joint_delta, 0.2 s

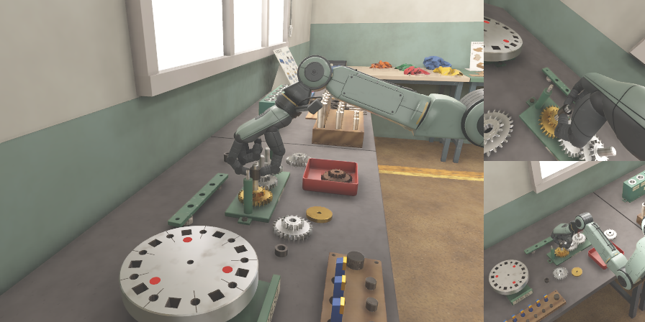R joints 0 10 98 15 -73 -16, 635 81 73, 0 9 -100, 95 31 3, 8, tips 22 36 129, 24 74 130, 8 54 76, -13 51 68. Torso joints 743. Base. Camera 417 767 395, 32 -87 -37, -94 -34 -1

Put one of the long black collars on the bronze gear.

R500493476502531492492t500506498i501494498m500500500r500500500 B500500500
